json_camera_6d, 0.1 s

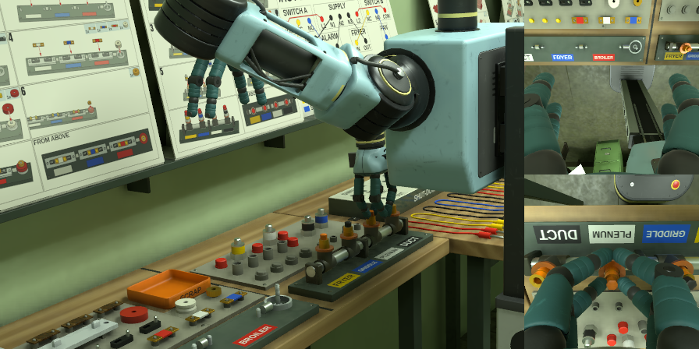R 240 74 1807, 13 98 17, -59 21 -78, 0, tips 19 -6 131, 19 9 130, -19 13 132, -19 -13 131. L -55 -116 1415, 6 97 23, 60 -22 77, 112, tips 19 66 131, 19 -66 131, -19 -66 131, -19 66 131. Base. Camera 597, -5 -97 -23
{"right": {"position": [0.240, 0.074, 1.807], "rotation": [0.794, -0.001, -0.608, -0.593, 0.213, -0.776], "gripper": 0.000, "thumb": [0.019, -0.006, 0.131], "index": [0.019, 0.009, 0.130], "middle": [-0.019, 0.013, 0.132], "ring": [-0.019, -0.013, 0.131]}, "left": {"position": [-0.055, -0.116, 1.415], "rotation": [-0.796, -0.095, 0.598, 0.603, -0.215, 0.768], "gripper": 0.112, "thumb": [0.019, 0.066, 0.131], "index": [0.019, -0.066, 0.131], "middle": [-0.019, -0.066, 0.131], "ring": [-0.019, 0.066, 0.131]}, "base": [0.000, 0.000, 0.000]}

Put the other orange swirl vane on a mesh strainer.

{"right": {"position": [0.239, 0.075, 1.806], "rotation": [0.791, -0.001, -0.612, -0.598, 0.212, -0.773], "gripper": 0.022, "thumb": [0.019, -0.021, 0.132], "index": [0.019, 0.021, 0.131], "middle": [-0.019, 0.020, 0.132], "ring": [-0.019, -0.020, 0.131]}, "left": {"position": [-0.056, -0.116, 1.415], "rotation": [-0.796, -0.096, 0.598, 0.603, -0.215, 0.768], "gripper": 0.112, "thumb": [0.019, 0.066, 0.131], "index": [0.019, -0.066, 0.131], "middle": [-0.019, -0.066, 0.131], "ring": [-0.019, 0.066, 0.131]}, "base": [0.000, 0.000, 0.000]}
